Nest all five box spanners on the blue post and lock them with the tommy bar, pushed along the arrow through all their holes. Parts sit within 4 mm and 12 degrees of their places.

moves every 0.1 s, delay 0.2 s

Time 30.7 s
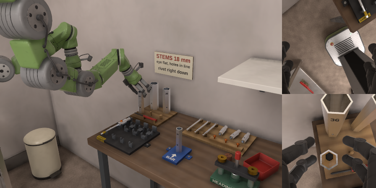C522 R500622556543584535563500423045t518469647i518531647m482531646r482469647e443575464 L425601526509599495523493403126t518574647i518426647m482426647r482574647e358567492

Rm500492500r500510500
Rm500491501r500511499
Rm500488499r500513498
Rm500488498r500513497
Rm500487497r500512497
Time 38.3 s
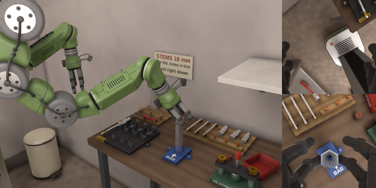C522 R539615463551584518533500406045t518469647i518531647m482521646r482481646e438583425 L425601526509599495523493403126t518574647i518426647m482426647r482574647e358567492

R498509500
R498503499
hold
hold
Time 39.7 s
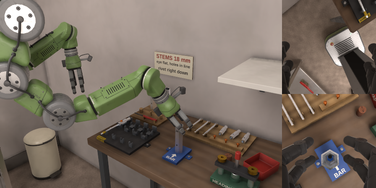C522 R539622463552584518533500406049t518467647i518532647m482533647r482467646e436585424 L425601526509599495523493403126t518574647i518426647m482426647r482574647e358567492

R499489499
R499480500
R499476506
R499479514500498500500
R498481529500495500500
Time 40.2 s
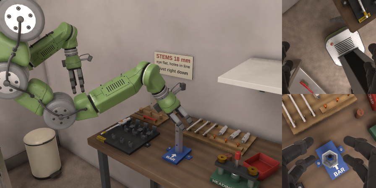C522 R539617463552584518533500406049t518467647i518532647m482533647r482467646e437584425 L425601526509599495523493403126t518574647i518426647m482426647r482574647e358567492

R498484542500492500500
R497487551500489500500
R497490554501487499500
R497491554501486499500
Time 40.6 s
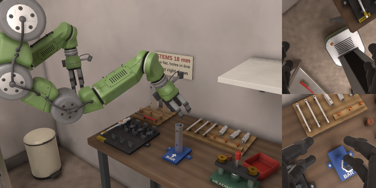C522 R538610476550584522540499408049t518467647i518532647m482533647r482467646e441582428 L425601526509599495523493403126t518574647i518426647m482426647r482574647e358567492

R496493554501486500500
R496494554501486500500e517494523
R496495555501486500500
R497495555501486499500
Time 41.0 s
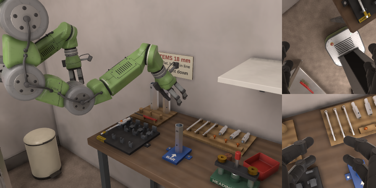C522 R537607499545583531557500418049t518467647i518532647m482533647r482467646e448578436 L425601526509599495523493403126t518574647i518426647m482426647r482574647e358567492

R497496554501487499500
R497497554501487499500
R497498554501486500500
R497499554501486500500
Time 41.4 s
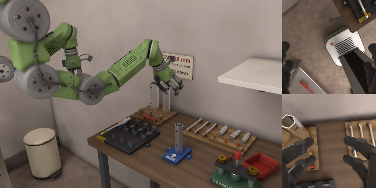C522 R535606522539583539572499430049t518467647i518532647m482533647r482467646e454575446 L425601526509599495523493403126t518574647i518426647m482426647r482574647e358567492

R497500553501487500500
R497502548501490499500
R498504539501493499500
R498507525
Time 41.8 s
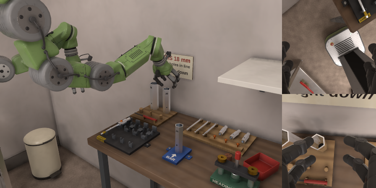C522 R534605545531583546583500445049t518467647i518532647m482533647r482467646e461568459 L425601526509599495523493403126t518574647i518426647m482426647r482574647e358567492

R499508511501499500500
R499507502
hold
hold
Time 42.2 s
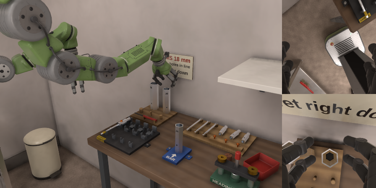C522 R533609555529583548586500449049t518467647i518532647m482533647r482467646e464563466 L425601526509599495523493403126t518574647i518426647m482426647r482574647e357567492

hold
hold
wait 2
R500499499
hold
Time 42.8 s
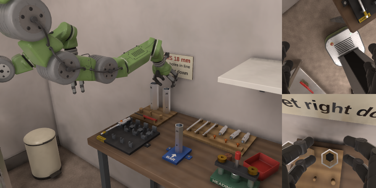C522 R534609555529582548586500449049t518467647i518532647m482533647r482467646e464563466 L425601526509599495523493403126t518574647i518426647m482426647r482574647e358567492

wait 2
R499506499
R498512499
R498517498
R499516499
R499514498
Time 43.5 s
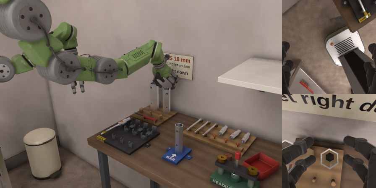C522 R533612555529582548586500448049t518467647i518532647m482533647r482467646e464564466 L425601526509599495523493403126t518574647i518426647m482426647r482574647e358567492

R499508499
R499504499
hold
hold
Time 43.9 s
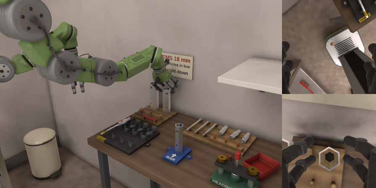C522 R533618554529582548586500448049t518467647i518532647m482533647r482467646e464566465 L425601526509599495523493403126t518574647i518426647m482426647r482574647e358567492

hold
Rm500492501r500507502
Rm500488499r500512499
Rm500487498r500513498
Rm500487497r500514497
Rm500487497r500513497
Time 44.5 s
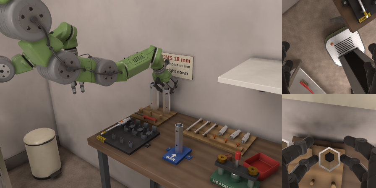C522 R533618554529582548586500449049t518467647i518532647m482525647r482475647e464566466 L425601526509599495523493403126t518574647i518426647m482426647r482574647e358567492

Rm500486496r500514496
Rr500514495
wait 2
R499496499
R499492499
R500487499
R500482499
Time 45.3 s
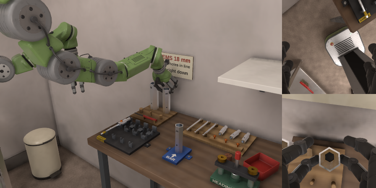C522 R533618554529583548586500449049t518467647i518532647m482524646r482478646e464566466 L425601526509599495523493403126t518574647i518426647m482426647r482574647e357567492

R499477499
R499474498
R499471492500501500500
R500471483500502500500
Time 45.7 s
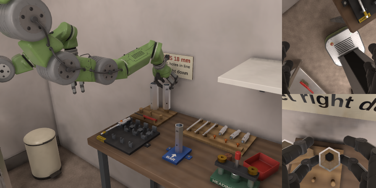C522 R533610554529582549586500448049t518467647i518532647m482524646r482478646e464564465 L425601526509599495523493403126t518574647i518426647m482426647r482574647e357567492

R500471469500506500500e495507485 Le501499501
R501472456500510500500
R502474448500513500500
R502476445500514500500
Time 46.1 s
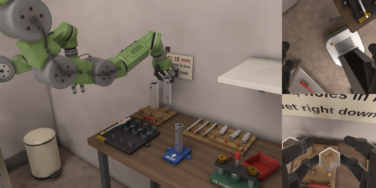C522 R534599546532582547583500444049t518467647i518532647m482524646r482478646e463564462 L425601526509599494523493403126t518574647i518426647m482426647r482574647e357567492

R502479443499514501500
R502482443499514501500
R502483442499514500500
R502484442499514500500
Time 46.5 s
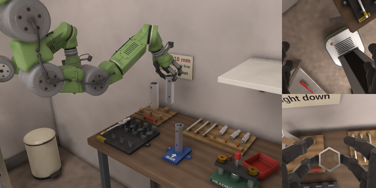C522 R535590523540582541571500429049t518467647i518532647m482524646r482478646e458568451 L425601526509599495523493403126t518574647i518426647m482426647r482574647e357566492

R502485441499514500500
R502486441499514501500
R501487441499514501500
R501488441500514500500
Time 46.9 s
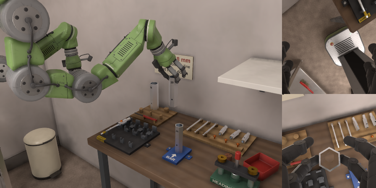C522 R537584499548582532556500417049t518467647i518532647m482524646r482478646e453570441 L425601526509599495523493403126t518574647i518426647m482426647r482574647e358566492

R501490443499513500500
R502492447499512500500
R501495455499509500500
R500498464500506500500
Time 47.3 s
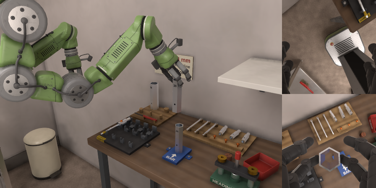C522 R538580476552582523540500408049t518467647i518532647m482524646r482478646e449571433 L425601526509599495523493403126t518574647i518426647m482426647r482574647e358567492

R500502477
R500504487
R499504495
R498501498499501500500
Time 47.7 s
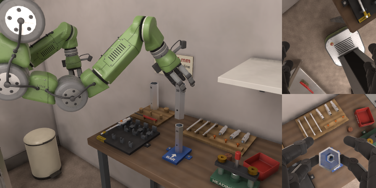C522 R539580463554582519533501406049t518467647i518532647m482524646r482478646e446571428 L425601526509599495523493403126t518574647i518426647m482426647r482574647e358567492

hold
hold
hold
hold
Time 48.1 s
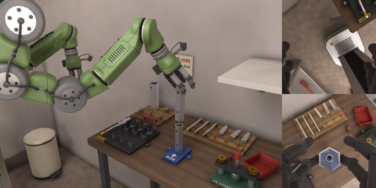C522 R539581462554582518532500405049t518467647i518532647m482524646r482478646e445572428 L425601526509599495523493403126t518574647i518426647m482426647r482574647e358567492

hold
hold
hold
R498503500
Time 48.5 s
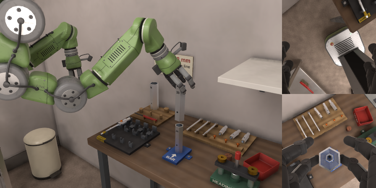C522 R539581462554582518532500405049t518467647i518532647m482524646r482478646e445572428 L425601526509599495523493403126t518574647i518426647m482426647r482574647e358567492

R497508499
R497512499
R498512499
R499510500
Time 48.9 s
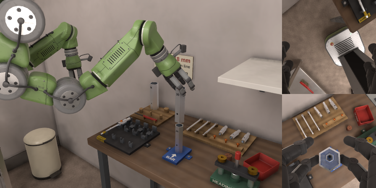C522 R539584462554582518532500405049t518467647i518532647m482524646r482478646e444573428 L425601526509599495523493403126t518574647i518426647m482426647r482574647e358567492

R499507500
R498504500
R498504500
hold
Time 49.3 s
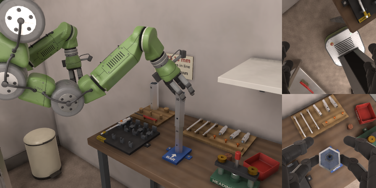C522 R539588462554582518532500405049t518467647i518532647m482524646r482478646e443574427 L425601526509599495523493403126t518574647i518426647m482426647r482574647e358567492

hold
hold
R499508499e494499498
R498519499
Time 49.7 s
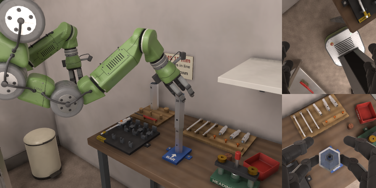C522 R539589462554582518532500405049t518467647i518532647m482524646r482478646e442575427 L425601526509599495523493403126t518574647i518426647m482426647r482574647e358567492

R498530499
R498535500
R498538499
R498538499
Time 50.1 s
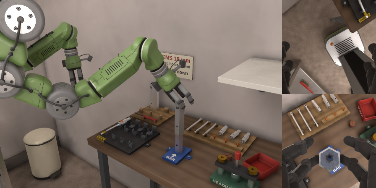C522 R539598462554582518532500405049t518467647i518532647m482524646r482478646e439576426 L425601526509599495523493403126t518574647i518426647m482426647r482574647e358566492

R498534499
R498527500
R499517500
R499510500
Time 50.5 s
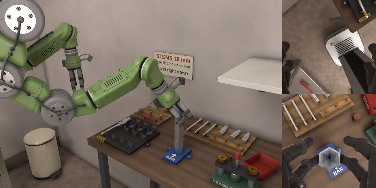C522 R539614462554582518532500405049t518467647i518532647m482524646r482478646e436581424 L425601526509599495523493403126t518574647i518426647m482426647r482574647e358566492

R499503499
hold
hold
hold
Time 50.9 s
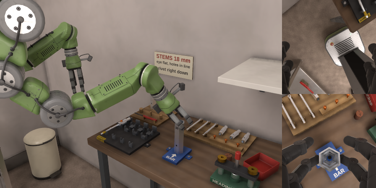C522 R539618462554582518532500405049t518467647i518532647m482524646r482478646e435582424 L425601526509599495523493403126t518574647i518426647m482426647r482574647e358566492

R499499500t500497500i500504500m500511500r500490500
hold
Rm500511500r500489500
R499500499i500501500m500510500r500489500
Rt500499500m500504500r500494500
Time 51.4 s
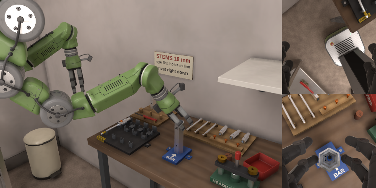C522 R539618462554582518532500405054t518465647i518535647m482531646r482470646e435582424 L425601526509599495523493403126t518574647i518426647m482426647r482574647e358566492

Rm500501500r500498500
hold
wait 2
R499489500
R498479501
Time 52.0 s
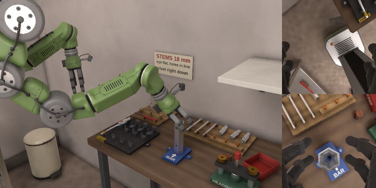C522 R539618462554582518532500405056t518464647i518536647m482537646r482464646e435582424 L425601526509599495523493403126t518574647i518426647m482426647r482574647e358566492

R497473508500499500500
R496474517500497500500
R494477532500494500500
R491482544500491500500
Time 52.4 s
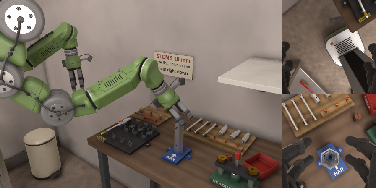C522 R538611463554582518533500406056t518464647i518536647m482537646r482464646e436581424 L425601526509599495523493403126t518574647i518426647m482426647r482574647e358566492

R490485552500489500500
R489489555501487500500
R489491556501486500500
R489493555501486500500
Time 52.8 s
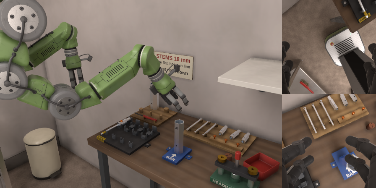C522 R535604480552582524543499410056t518464647i518536647m482537646r482464646e440578429 L425601526509599495523493403126t518574647i518426647m482426647r482574647e358566492

R489494555500486500500
R489496555500486500500
R489497555501487500500
R489497555501487500500
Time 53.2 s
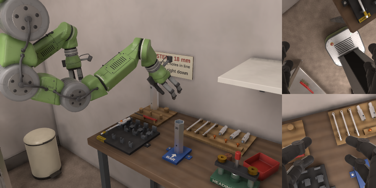C522 R531601503546582533560499420056t518464647i518536647m482537646r482464646e445575437 L425601526509599495523493403126t518574647i518426647m482426647r482574647e358566492

R489498555501487500500
R489499555501486500500
R489500555501486500500
R489500555501486500500
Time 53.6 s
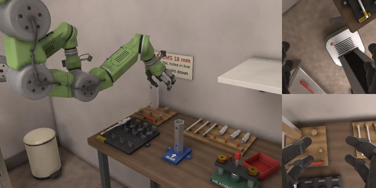C522 R526600527539582541573499432056t518464647i518536647m482537646r482464646e451571447 L425601526509599495523493403126t518574647i518426647m482426647r482574647e357566492

R489501555501487500500
R489503553501487500500
R490504548501490500500
R492505540501494500500
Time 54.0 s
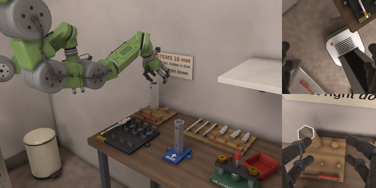C522 R521601550530582548585500447056t518464647i518536647m482537646r482464646e456565460 L425601526509599495523493403126t518574647i518426647m482426647r482574647e357566492

R495508526501497500500
R498509512
R499507503
hold
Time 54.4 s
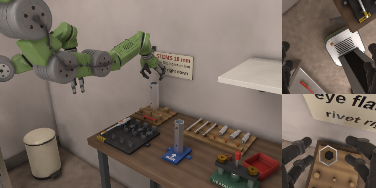C522 R517603567525582551590500456056t518464647i518536647m482537646r482464646e459558471 L425601526509599495523493403126t518574647i518426647m482426647r482574647e357566492

hold
hold
hold
hold
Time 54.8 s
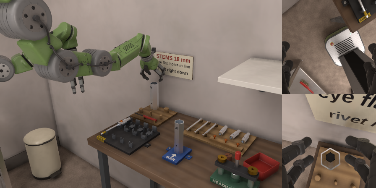C522 R517605568525582551590500457056t518464647i518536647m482537646r482464646e459559472 L425601526509599495523493403126t518574647i518426647m482426647r482574647e357566492

R500500498
hold
hold
R500499499
hold
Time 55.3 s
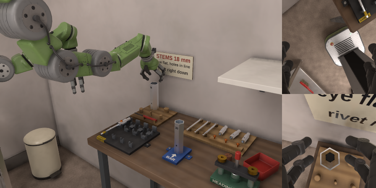C522 R518605568525582552590500457056t518464647i518536647m482537646r482464646e459559472 L425601526509599495523493403126t518574647i518426647m482426647r482574647e357566492

hold
R499505499
R500511498
R500516498
R500516498
R499513499
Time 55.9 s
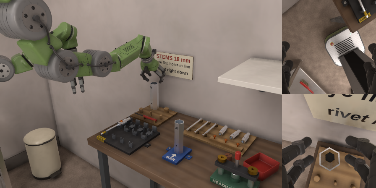C522 R518608568525582552590500457056t518464647i518536647m482537646r482464646e459559472 L425601526509599495523493403126t518574647i518426647m482426647r482574647e357566492

R499509499
hold
hold
hold
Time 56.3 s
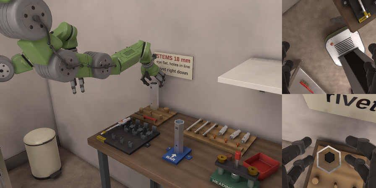C522 R518614568524582551590500457056t518464647i518536647m482537646r482464646e459561471 L425601526509599495523493403126t518574647i518426647m482426647r482574647e357566492

hold
Rm500491500r500509500
Rm500494502r500506502
Rm500487499r500512499
Rm500487498r500513498
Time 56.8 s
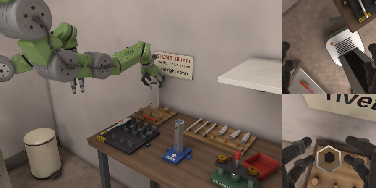C522 R518614568525582552590500457056t518464647i518536647m482533647r482468646e459561471 L425601526509599495523493403126t518574647i518426647m482426647r482574647e357566492

Rm500486497r500513497
Rm500486496r500514496
Rm500486496r500514496
hold
Rr500514496
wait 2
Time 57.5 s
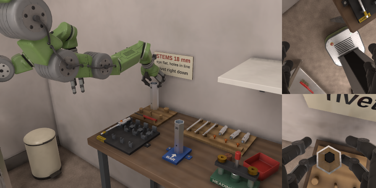C522 R518614568525582552590500457056t518464647i518536647m482526647r482474646e459561471 L425601526509599495523493403126t518574647i518426647m482426647r482574647e357566492

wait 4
R499495499
R499492499
R499486499
R499481499
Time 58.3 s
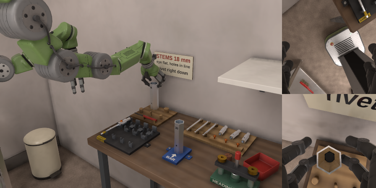C522 R518613568524582551590500457056t518464647i518536647m482526647r482474646e459561471 L425601526509599495523493403126t518574647i518426647m482426647r482574647e357566492

R499475498
R499472496
R501471490
R503472480499499500500
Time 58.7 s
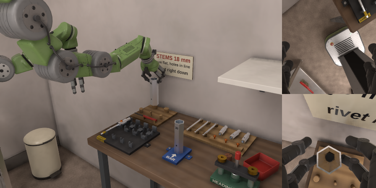C522 R518606568525582552590500457056t518464647i518536647m482526647r482474646e459560471 L425601526509599495523493403126t518574647i518426647m482426647r482574647e357566492

R505471466499498500500
R507471454500497500500
R508474447500496500500
R509476444500495500500
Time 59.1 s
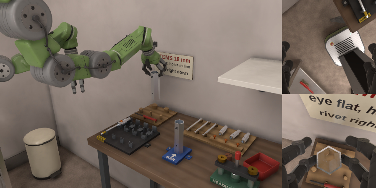C522 R519595558524582552591500458056t518464647i518536647m482526647r482474646e459559467 L425601526509599494523492403126t518574647i518426647m482426647r482574647e357566492

R509478443499495500500
R510480443499495501500
R510482442499495501500
R509483442499495501500
